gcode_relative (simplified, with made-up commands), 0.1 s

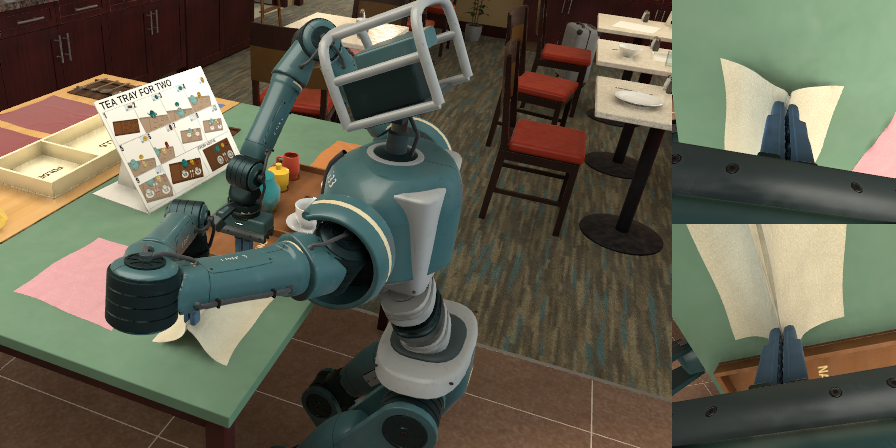R 317 22 69, 1 0 -100, 100 3 1, 2. L 312 226 70, 0 -1 -100, 100 3 0, 2. Base. Camera -221 1007 810, 29 -82 -49, -93 -37 8

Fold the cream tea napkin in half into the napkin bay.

T1 G91 G1 X0.1 Y-1.4 Z14.9 A0.0 B0.0 C0.0 S0.0
T2 G91 G1 X0.4 Y-1.0 Z14.9 A0.0 B0.0 C0.0 S0.4
